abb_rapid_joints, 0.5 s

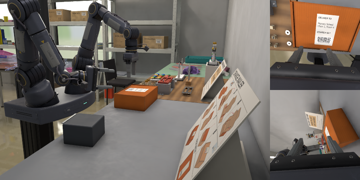R joints 4 25 1 142 -53 -61 93, 420 -45 984, 66 75 -10, -14 -1 -99, 70. L joints -34 19 -24 102 -14 65 23, 424 170 976, 0 0 -100, 10 -100 0, 69. Torso joints 456. Base. Camera 994 -978 1195, -42 88 -24, 90 43 1
T_ROB_R: MoveAbsJ [3.7,24.6,1.3,142.1,-52.7,-60.6,92.6], vmax, fine, tool0;
T_ROB_R: g_MoveTo 70.2;
T_ROB_L: MoveAbsJ [-33.8,18.7,-23.5,101.8,-13.7,65.3,22.8], vmax, fine, tool0;
T_ROB_L: g_MoveTo 68.8;
Set_torso [455.7];
Set_base [0.0,0.0,0.0];

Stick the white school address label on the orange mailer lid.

T_ROB_R: MoveAbsJ [3.7,24.7,1.2,142.0,-52.7,-60.6,92.6], vmax, fine, tool0;
T_ROB_L: MoveAbsJ [-29.3,6.7,-26.7,101.5,-17.9,74.2,13.5], vmax, fine, tool0;
T_ROB_L: g_MoveTo 80.0;
Set_base [-0.1,0.0,0.0];
